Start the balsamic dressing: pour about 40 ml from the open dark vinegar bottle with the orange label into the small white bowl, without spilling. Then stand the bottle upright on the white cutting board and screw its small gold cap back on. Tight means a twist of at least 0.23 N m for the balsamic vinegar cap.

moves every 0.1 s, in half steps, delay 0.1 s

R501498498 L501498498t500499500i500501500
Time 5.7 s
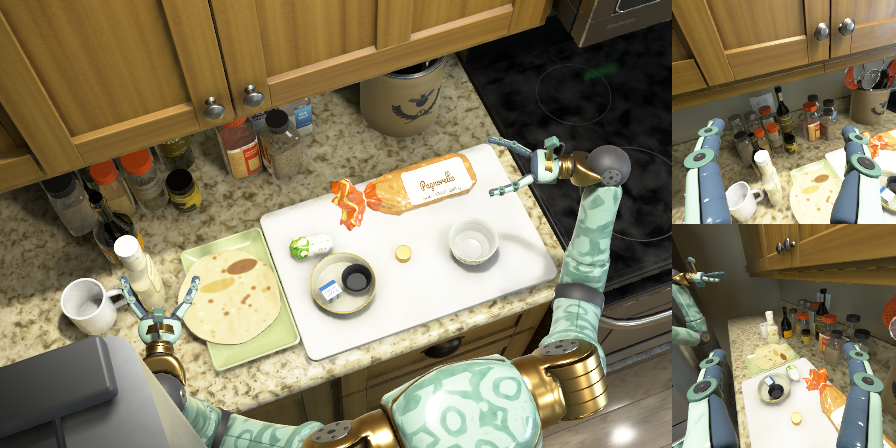C562 R555776418401507508508504600083t500451596i500549597e594825379 L432763365489507599597523509083t500550596i500451597e445822324

L501502503500498500500t500490500i500512500
L502506511501494498500t500488500
L505512525502488494500t500489500i500511500
L505518542501480491500t500492499i500510499
L504524558502472487500t500494500i500504500
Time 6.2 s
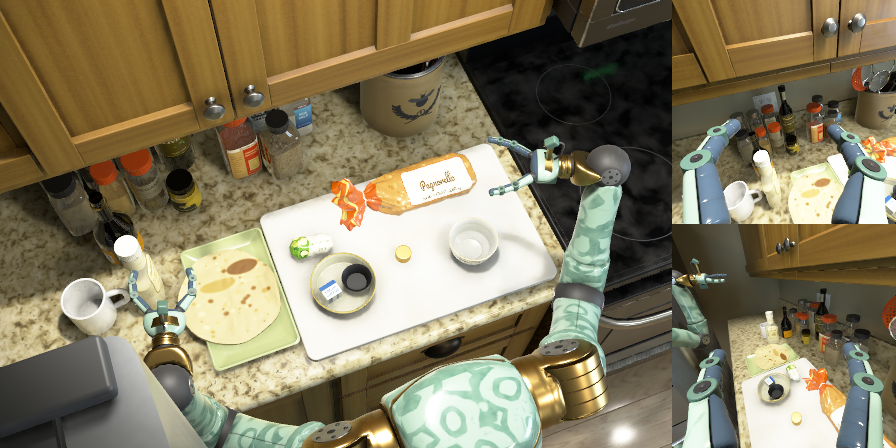C562 R555776418401507508508504600083t500451596i500549597e594825379 L432766369483507598597520515063t500537597i500463597e447824325

L505530568501468484500t500495500i500504500
L504534573501466484500t500501501i500507500
L504534573501466484500t500489500i500526496
L502532572502466487500t500499500i500501500
L500532572501464488500t500496499i500503500
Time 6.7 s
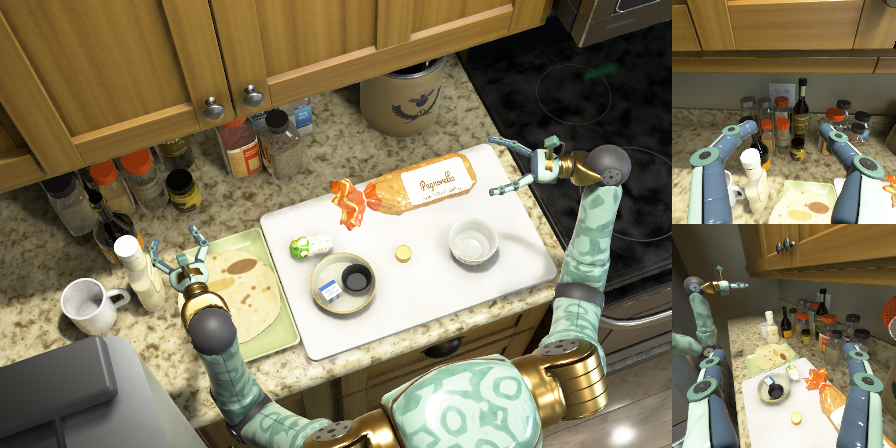C562 R555776418401507508508504600083t500450596i500549597e594825379 L432774389456511589590506544037t500528597i500480596e458829333

L495534569502462489500t500503499i500488501
L487536566502462494500
L480538561501462496500t500502500
L474540560501462498500
L475538555500464500500e526486530
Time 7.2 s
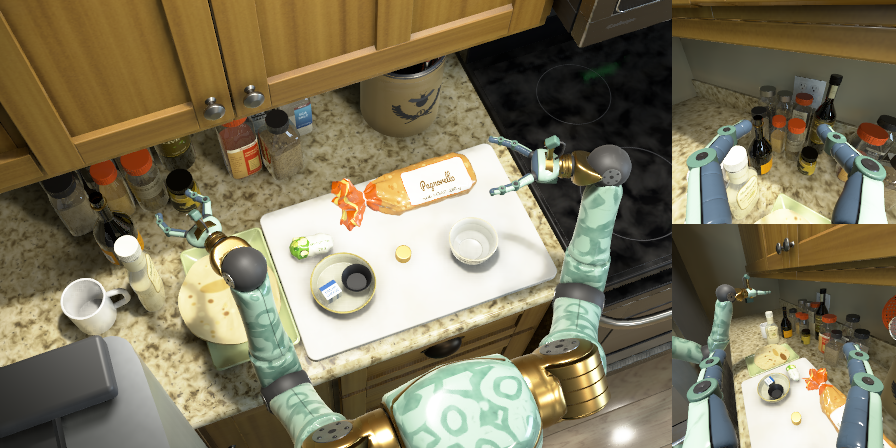C562 R556776418401507508508504600083t500450596i500549597e594825379 L429785408428514568569499572049t500530596i500471597e471830344

L478532548500470500500
L484524535500476500500
L488516521500484500500
L493508510500492500500
hold
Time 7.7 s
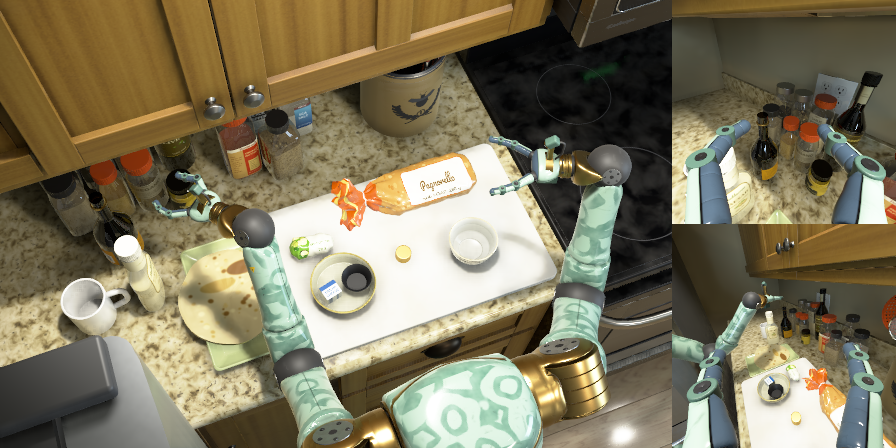C562 R556776418401507508508504600083t500450596i500549597e594825379 L424792419415514551551500586050t500531596i500470597e477826351

hold
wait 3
L497498493
hold
hold
hold
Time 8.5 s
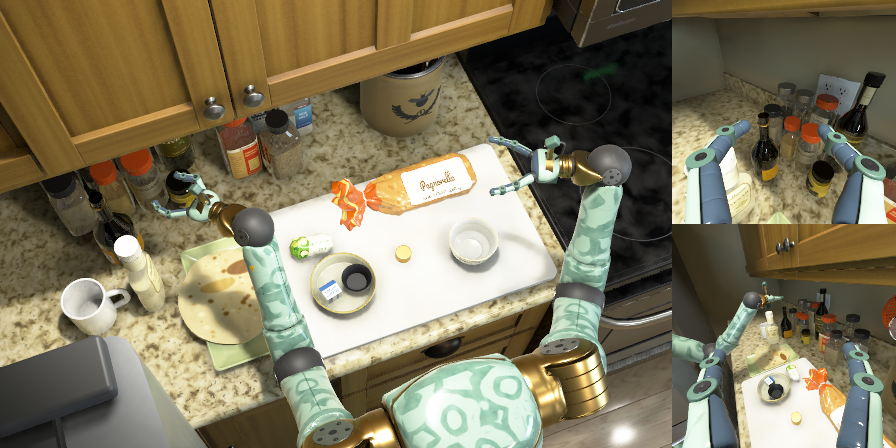C562 R556776418401507508508504600083t500450596i500549597e594825379 L424792418415514550551500586050t500531596i500470597e477826351

R498502496 L498502496e507502504
R498514496e521512495 L498514496e525514512
R499530497e536524490 L499530497e538528518
R501542498e533534491 L501542498e541536518
R499552497e527540489 L499550497e539540514
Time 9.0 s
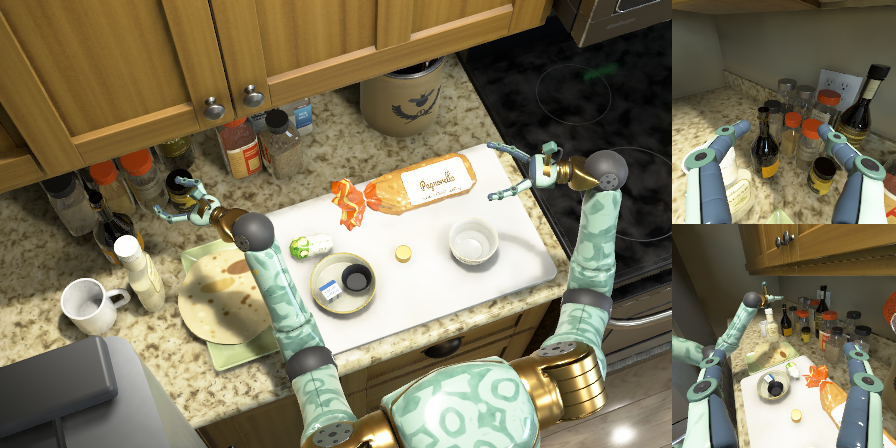C562 R556781418401507508508504600083t500450596i500549597e598828378 L423797418415514550551500586050t500531596i500470597e482830353

R498550496e521540490 L499550497e533538512
R498540496e517536497 L499542497e524536511
R498538496e514534500 L498538496e518534512
R499540497e513536499 L498538496e520534513
R501538496e513536499 L499538497e521532512
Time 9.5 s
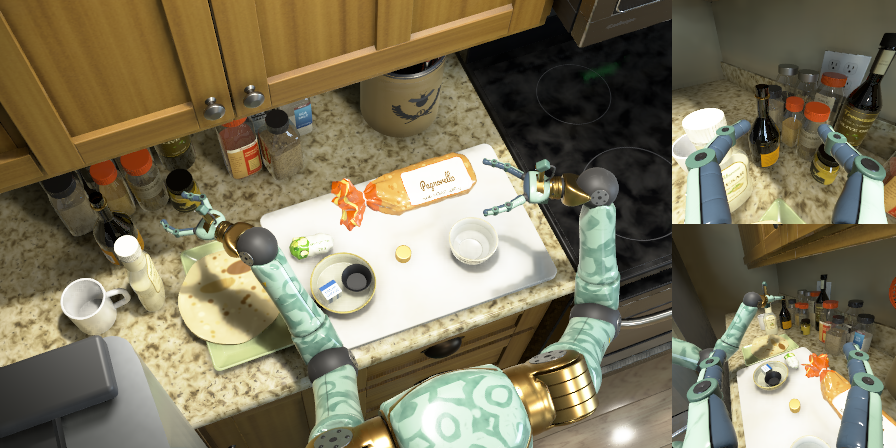C562 R555794418401507508508504600083t500450596i500549597e604839375 L423810419415514550551500586050t500531596i500470597e490840356

R499538494e516532498 L501538496e523530513
R498532496e517530500 L499532494e523526516
R498520496e516520506 L498520496e521518519
Re512506503 Le516502516
hold
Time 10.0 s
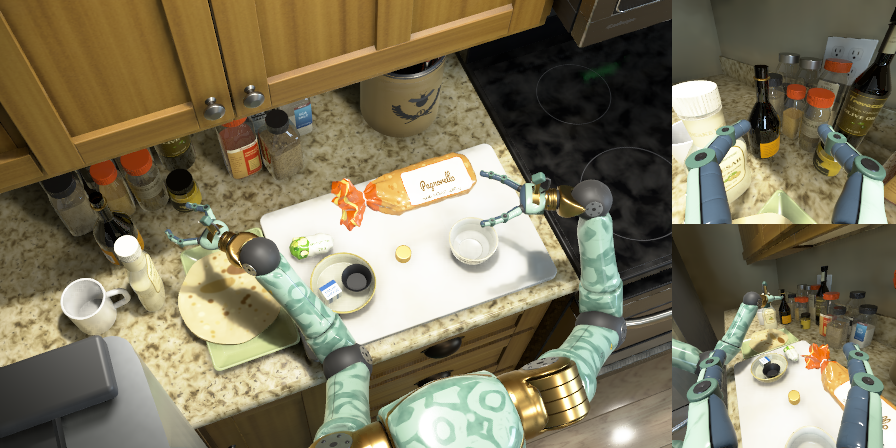C562 R555803418401507508508504600083t500450596i500549597e609847375 L423819419415514550551500586050t500531596i500470597e496848360

hold
hold
R499500497
hold
L491500499500498500500
L481504504500496500500e476502500
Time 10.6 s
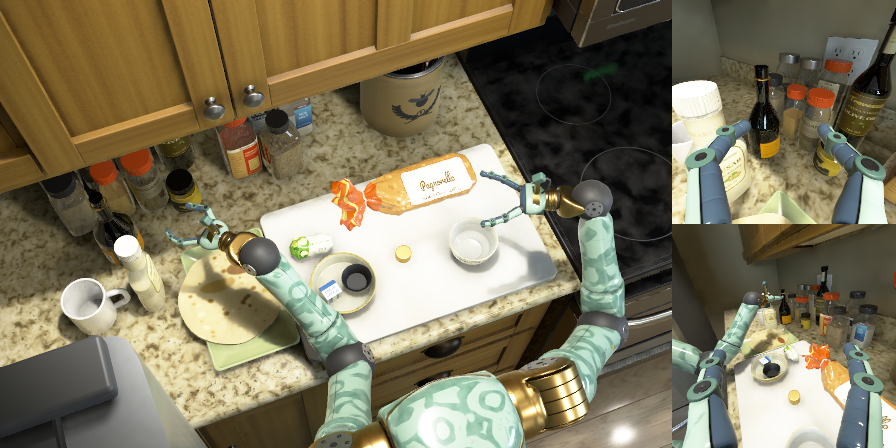C562 R556802418401507508508504600083t500450596i500549597e610847375 L423818419415514550551500586050t500531596i500470597e497848360

L470508509500494500500e457502500
L458508513502492501500e447496500
L446510516502490501500e442486504
L438512521500488500500e444474511
L436514520500488500500
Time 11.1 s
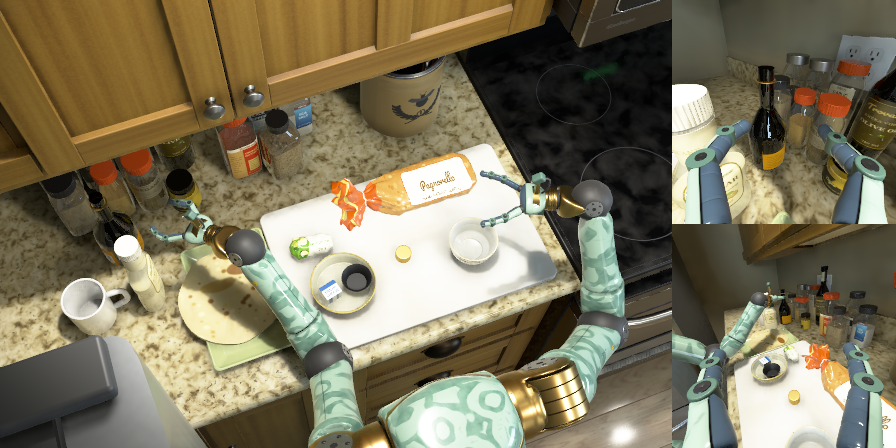C562 R556802418401507508508504600083t500450596i500549597e610847375 L414820422411514544545500589050t500531596i500470597e486847361

L440512517500490500500
L442510514500494500500
L446508509
L452506504
L456506501500504500500
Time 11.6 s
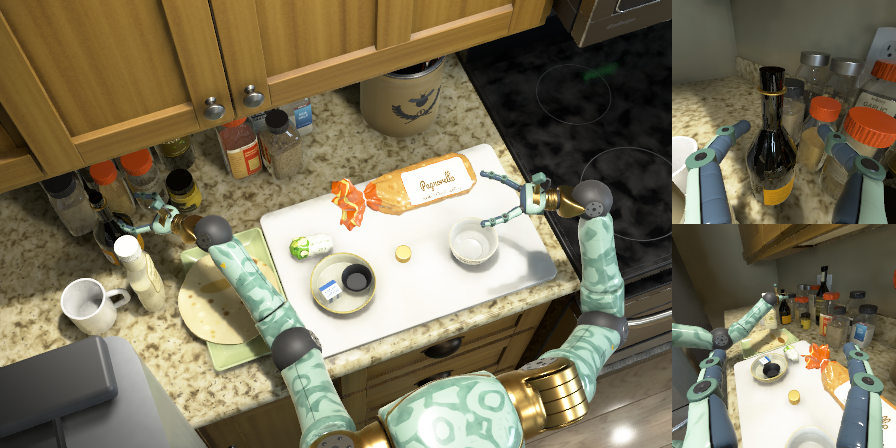C562 R556803418401507508508504600083t500450596i500549597e610847375 L398824427408513538538500593050t500531596i500470597e473838363

L458504501
L464504500500504500500
L471502500500506500500
L479500498
L485500497
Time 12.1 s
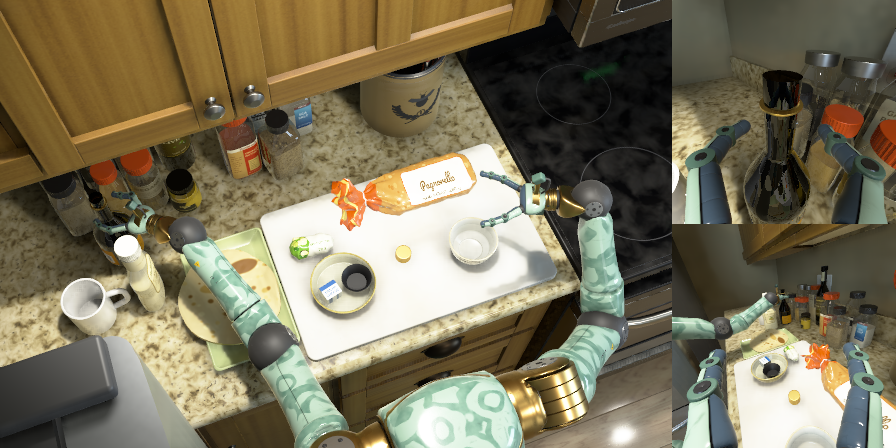C562 R555803418401507508508504600083t500450596i500549597e610847375 L387825429410513541541500591050t500531596i500470597e465832362

L492500497500502500500
hold
hold
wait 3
L503498495
hold
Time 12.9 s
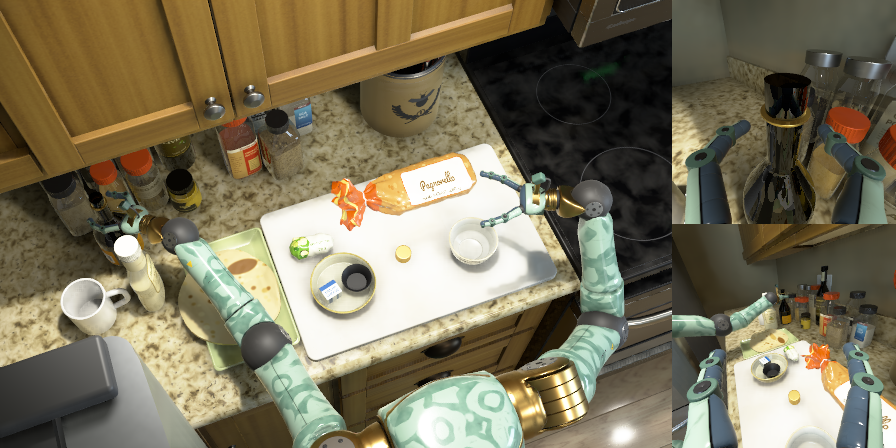C562 R555803418401507508508504600083t500450596i500549597e610847375 L385826429410514542542501591050t500531596i500470597e463830362

L502498494
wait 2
L499496494t500495500i500505500
L496496495
Lt500495500
Lt500495500i500505500
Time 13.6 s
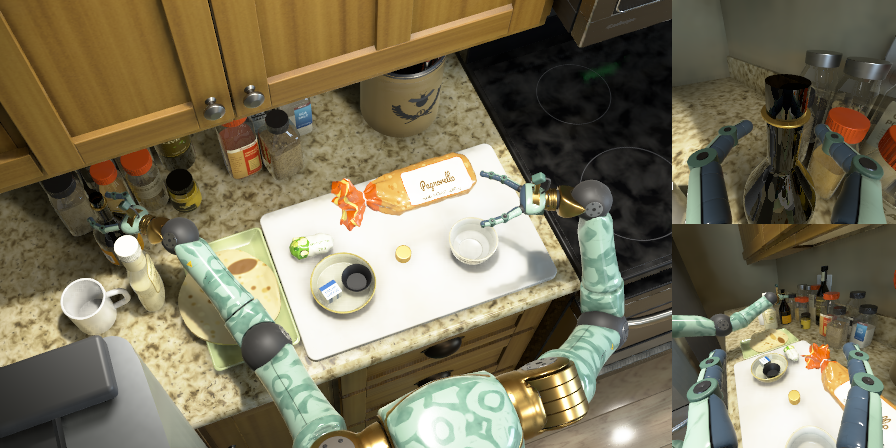C562 R556803418401507508508504600083t500450596i500549597e610847375 L385826429410514542542501591043t500527596i500473597e463830362

Lt500495500i500505500
Lt500495500i500505500
Lt500495500i500505500
Lt500495500i500505500
Lt500495500i500505500
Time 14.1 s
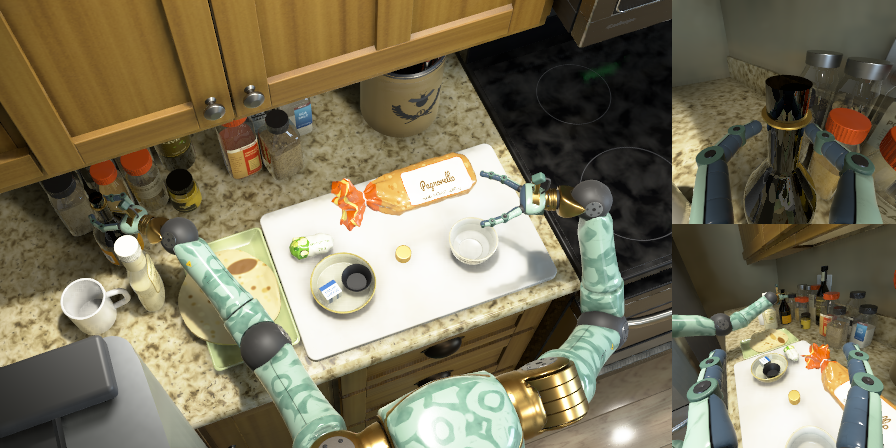C562 R555803418401507508508504600083t500450596i500549597e610847375 L385826429410514542542501591030t500520596i500479597e462829362

Lt500495500i500505500
Lt500499500i500505500
Li500505500
L502494494t500498499i500502499
L503488495t500485494i500518492
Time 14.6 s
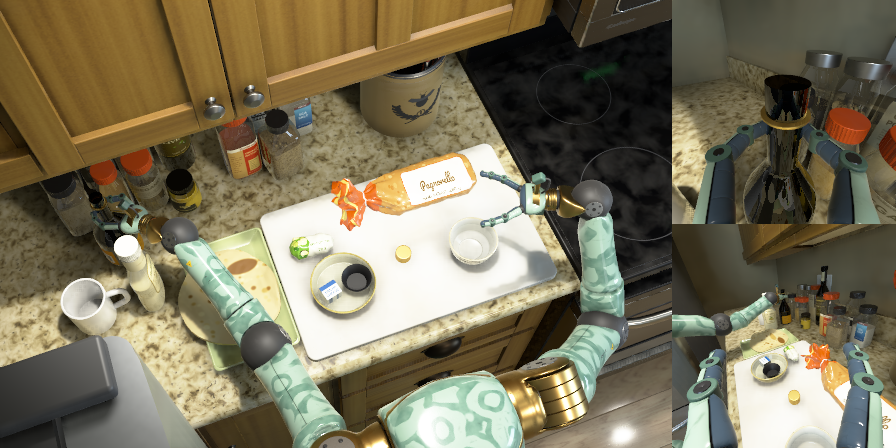C562 R556803418401507508508504600083t500450596i500549597e610847375 L385826429410514542542501591021t500517597i500485597e462829362

L506482494t500474486i500531479
L508480496t500470480i500538467
L506482494t500480486i500528476
L504486493t500481487i500526478
L503492495i500525479
